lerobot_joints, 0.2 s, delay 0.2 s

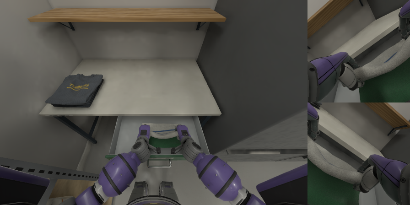R joints -6 28 -33 102 -30 -40 63, 339 -157 770, 25 0 -97, 97 -1 25, 24, tips 14 26 125, 21 65 126, 4 65 125, -13 65 122. L joints 0 14 -43 96 -40 -50 64, 340 43 771, 24 0 -97, -97 0 -24, 21, tips 15 -29 124, 21 -65 125, 4 -65 125, -13 -65 122. Torso joints 540. Base. Head 0 52. Camera 77 0 1429, 62 0 -78, 0 -100 0
{"right_j1.pos": -5.7, "right_j2.pos": 28.1, "right_j3.pos": -33.2, "right_j4.pos": 101.9, "right_j5.pos": -29.9, "right_j6.pos": -40.1, "right_j7.pos": 63.1, "right_grip.pos": 25, "right_thumb_x.pos": 14.5, "right_thumb_y.pos": 26.1, "right_thumb_z.pos": 124.7, "right_index_x.pos": 20.8, "right_index_y.pos": 65.4, "right_index_z.pos": 125.5, "right_middle_x.pos": 4.1, "right_middle_y.pos": 65.5, "right_middle_z.pos": 125.3, "right_ring_x.pos": -12.6, "right_ring_y.pos": 65.2, "right_ring_z.pos": 122.0, "left_j1.pos": -0.3, "left_j2.pos": 13.9, "left_j3.pos": -42.6, "left_j4.pos": 96.5, "left_j5.pos": -39.8, "left_j6.pos": -49.6, "left_j7.pos": 63.5, "left_grip.pos": 22, "left_thumb_x.pos": 15.1, "left_thumb_y.pos": -28.7, "left_thumb_z.pos": 124.0, "left_index_x.pos": 21.1, "left_index_y.pos": -64.7, "left_index_z.pos": 125.1, "left_middle_x.pos": 4.0, "left_middle_y.pos": -65.3, "left_middle_z.pos": 124.8, "left_ring_x.pos": -12.6, "left_ring_y.pos": -65.4, "left_ring_z.pos": 121.7, "t1.pos": 540.5, "forward.pos": 0.0, "left.pos": 0.0, "turn_left.pos": 0.0, "pan.pos": 0.1, "tilt.pos": 51.5}

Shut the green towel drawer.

{"right_j1.pos": -5.6, "right_j2.pos": 29.3, "right_j3.pos": -34.3, "right_j4.pos": 102.9, "right_j5.pos": -29.2, "right_j6.pos": -41.4, "right_j7.pos": 63.7, "right_grip.pos": 36, "right_thumb_x.pos": 14.7, "right_thumb_y.pos": 19.2, "right_thumb_z.pos": 124.6, "right_index_x.pos": 20.8, "right_index_y.pos": 73.4, "right_index_z.pos": 125.5, "right_middle_x.pos": 4.0, "right_middle_y.pos": 73.6, "right_middle_z.pos": 125.3, "right_ring_x.pos": -12.6, "right_ring_y.pos": 74.6, "right_ring_z.pos": 122.1, "left_j1.pos": -0.7, "left_j2.pos": 14.2, "left_j3.pos": -42.7, "left_j4.pos": 97.5, "left_j5.pos": -38.8, "left_j6.pos": -50.5, "left_j7.pos": 62.7, "left_grip.pos": 37, "left_thumb_x.pos": 14.7, "left_thumb_y.pos": -20.1, "left_thumb_z.pos": 124.4, "left_index_x.pos": 21.1, "left_index_y.pos": -73.6, "left_index_z.pos": 125.7, "left_middle_x.pos": 3.9, "left_middle_y.pos": -73.7, "left_middle_z.pos": 125.4, "left_ring_x.pos": -12.6, "left_ring_y.pos": -74.1, "left_ring_z.pos": 121.7, "t1.pos": 540.3, "forward.pos": 0.0, "left.pos": -0.1, "turn_left.pos": 0.0, "pan.pos": 0.1, "tilt.pos": 51.6}
